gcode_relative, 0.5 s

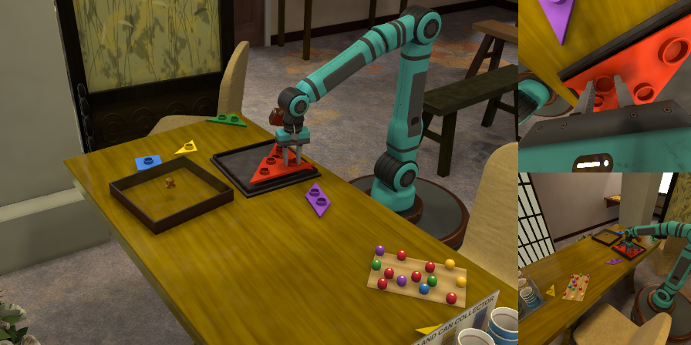R 559 -76 65, 0 1 -100, 91 -41 0, 34. Base. Camera 1700 1205 1041, -53 -68 -51, -79 61 0

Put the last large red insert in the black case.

G91 G1 X-0.3 Y0.5 Z-18.4 A0.0 B0.0 C0.0 S25.4
